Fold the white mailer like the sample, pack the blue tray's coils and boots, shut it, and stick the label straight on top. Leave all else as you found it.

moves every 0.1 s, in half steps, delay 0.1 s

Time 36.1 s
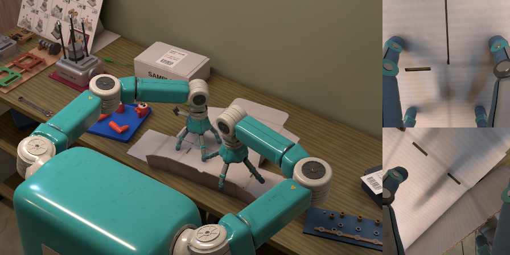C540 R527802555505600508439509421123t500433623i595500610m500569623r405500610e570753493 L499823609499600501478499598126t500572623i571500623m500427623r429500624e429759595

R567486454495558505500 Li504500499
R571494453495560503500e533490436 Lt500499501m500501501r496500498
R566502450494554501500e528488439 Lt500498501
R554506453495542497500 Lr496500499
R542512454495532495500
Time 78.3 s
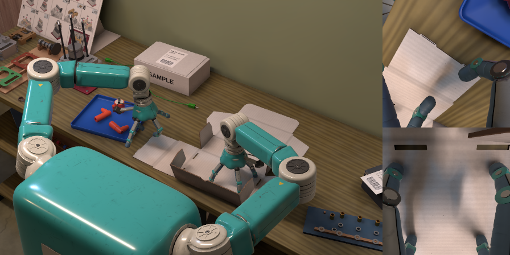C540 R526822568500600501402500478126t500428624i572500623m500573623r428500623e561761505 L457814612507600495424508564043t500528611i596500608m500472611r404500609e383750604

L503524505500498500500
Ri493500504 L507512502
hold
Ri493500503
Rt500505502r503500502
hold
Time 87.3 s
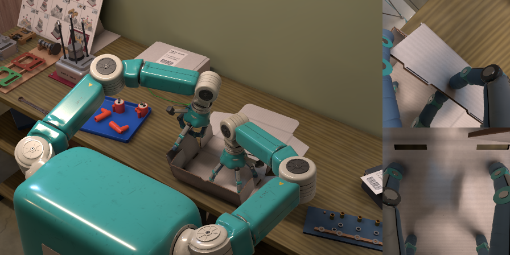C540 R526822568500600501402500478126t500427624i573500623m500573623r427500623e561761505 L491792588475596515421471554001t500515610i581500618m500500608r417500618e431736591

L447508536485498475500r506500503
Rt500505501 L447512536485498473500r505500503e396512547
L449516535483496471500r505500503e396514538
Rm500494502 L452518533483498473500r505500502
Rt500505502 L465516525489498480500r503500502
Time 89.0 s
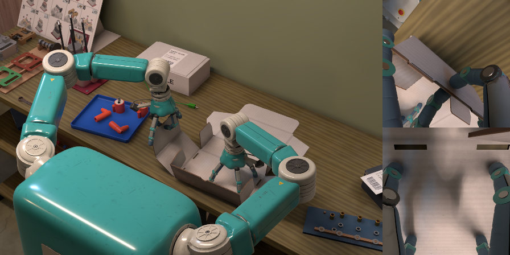C540 R526822568500600500402500478126t500427623i573500623m500573623r427500623e561761505 L473798599507600495416508554004t500516611i581500619m500498608r423500622e397742603

Ri494500502r504500502 L493484506t500511501i511500493m500483503r489500493
L491470506t500507501m500486503r489500493
Rt500504501 L492456508500508500500t500502500i509500494r490500493
L492452508500518502500t500499500i506500495r491500493
L497458505503530505500t500497500m500498500
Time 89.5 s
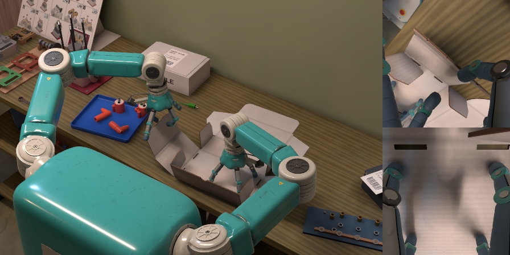C540 R526822568500600501402500478126t500427623i573500623m500573623r427500623e561761505 L471790601507600495419509558033t500527611i593500612m500480611r408500613e395739602

L504466499505542505500t500495500
L508470498507546504500i502500499r497500497e519482493
L506474499508546506500r498500498
L506480499505536505500
Ri494500503 L504486499503524503500
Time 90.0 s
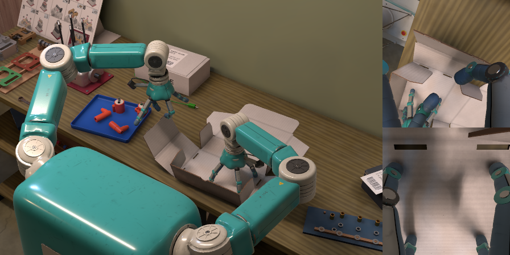C540 R526822568500600500402500478126t500427623i573500623m500573623r427500623e561761505 L471782600501600499446501584030t500522611i596500609m500478611r407500612e399735601

L502492501502512501500i501500499r498500498
L502498501500504500500
Li502500498r496500496
hold
Lr497500497
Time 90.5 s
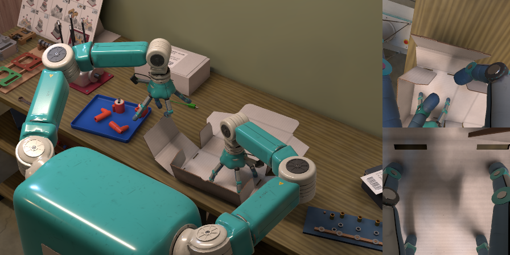C540 R526822568500600500402500478126t500427623i573500624m500573623r427500623e561761505 L472781600500600500453500588029t500522611i595500610m500478611r408500612e400735601

Lt500506505i499500501m500494505r500500499
Lt500522513i491500507m500478513r507500505
Lt500536513i483500511m500465513r514500508
Rt500505502i494500502 Lt500541506i481500511m500460507r515500508
Lt500530499i486500507m500469500r510500504
Lm500482497
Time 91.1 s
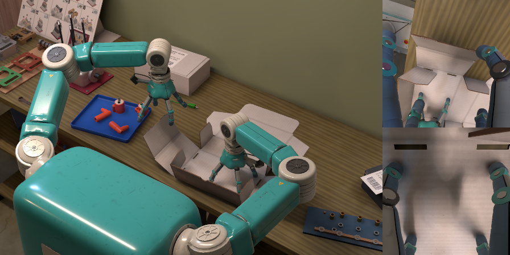C540 R526822568500600500402500478126t500427623i573500623m500573623r427500623e561761505 L472781600500600500453500588118t500567625i576500622m500435625r428500625e400735601

Lm500492498r499500498
Ri493500502 Lr497500497
Lt500496500i495500500m500504500r501500497
L507500504500502500500t500494500i494500500m500505500
L517502508500506500500i495500500r501500498
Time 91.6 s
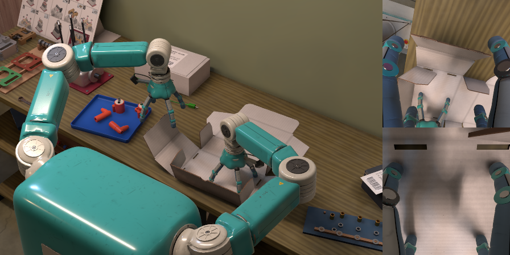C540 R526822568500600501402500478126t500427623i573500623m500573623r427500623e561761505 L472781601500600500453500588123t500568623i569500623m500432624r432500624e400735601

L528506514500508500500t500496500i495500500m500504499r503500499
L539510517500512500500t500497500i495500500m500504500r504500500
Rm500493503 L553512522500516500500i496500500m500504500r505500500
L563514528500518500500t500498500i496500500m500505500r505500500
L569516530500520500500t500497500i496500500r504500500
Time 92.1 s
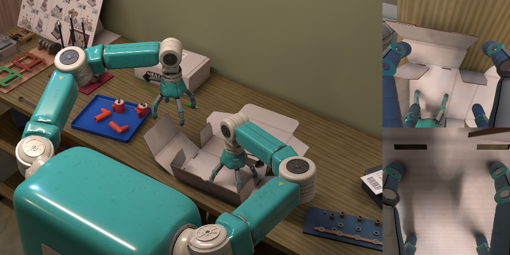C540 R526822568500600501402500478126t500427623i573500623m500573623r427500623e561761505 L484783605500600499465501594112t500563623i562500623m500438623r438500623e412738599

L570518532500520500500t500497500i496500500m500504500r504500500
Rt500506502 L565518529500518500500t500497500i496500500m500505500r504500500
L558518525502516500500t500497500i496500500m500505500r505500500
L546518519501514498500t500497500i496500500m500505500r505500500
L535518516501510498500t500497500i495500500m500505500r505500500
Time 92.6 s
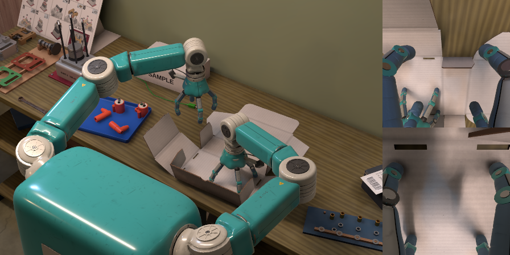C540 R526822568500600501402500478126t500427623i573500623m500573623r427500623e561761505 L499788612500600499481500598100t500558623i556500623m500445623r444500623e431743593

Ri493500503 L523520511t500497500i495500500m500505500r505500500
L514520507500502500500t500496500i495500500m500505500r505500500
L507518504t500496500i495500500m500505500r505500500
Rt500506503r503500502 L507518502t500496500i495500500m500505500r505500500
L507520502t500496500i495500500m500505500r505500500
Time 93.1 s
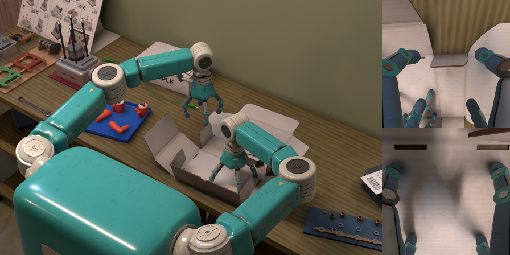C540 R526822568500600501402500478126t500427623i573500623m500573623r427500623e561761505 L503793614500600500483500599089t500553623i549500623m500451623r451500623e435746591

Re500516500 L507520502t500496500i495500500m500505500r505500500e507504496
Rt500506502 L507518502t500496500i495500500m500505500r505500500
L507516502t500496500i495500500m500505500r505500500
L507518502t500496500i495500500m500505500r505500500
Rt500505502m500493502 L505516503t500496500i495500500m500505500r505500500
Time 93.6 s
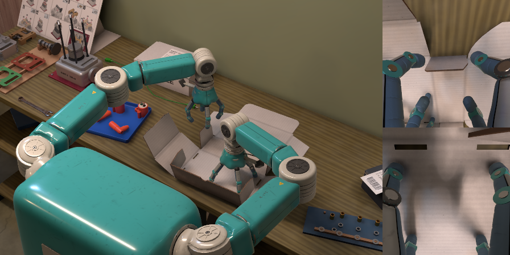C540 R526822568500600501402500478126t500427624i573500623m500573623r427500624e561761505 L505799614500600500483500599074t500547623i542500623m500459623r459500623e437749590

Rr504500501 L502514501t500496500i495500500m500505500r505500500
L502512501t500495500i495500500m500505500r505500500
Rt500505501r504500500 L502510501t500495500i495500500m500505500r505500500
L502510501t500495500i495500500m500505500r505500500
L500508502t500495500i495500500m500505500r505500500
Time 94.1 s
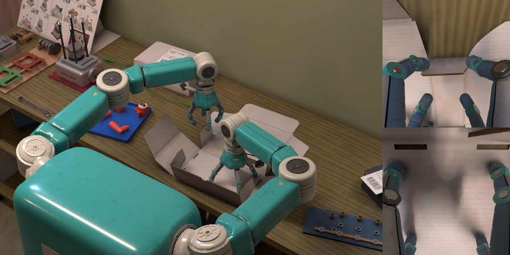C540 R526822568500600500402500478126t500427623i573500623m500573623r427500623e561761505 L505802614500600500483500599060t500540623i535500623m500466623r465500623e437751590

Rt500504502 L500508500t500495500i495500500m500505500r505500500
Rr504500502 L500508500t500494500i495500500m500505500r505500500
Rt500505502m500493503 L502508501t500494500i495500500m500505500r505500500
L502508501t500494500i495500500m500505500r505500500
L500508502t500494500i495500500m500505500r505500500
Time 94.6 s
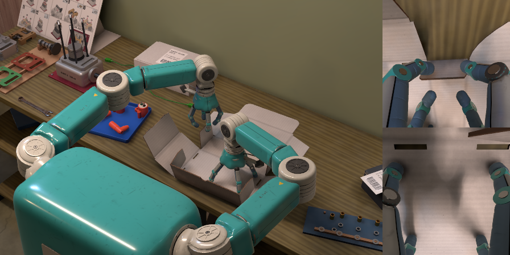C540 R526822568500600500402500478126t500427623i573500623m500573623r427500623e561761505 L505804614500600500483500599044t500531623i528500623m500473623r473500623e437752590

L500508502t500494500i495500500m500505500r505500500
Rr504500502 L500508502t500494500i495500500m500505500r505500500
L502508500t500494500i494500500m500505500r505500500
L500508500t500494500i494500500m500505500r506500500
Rt500504502 L500508500t500494500i494500500m500505500r506500500
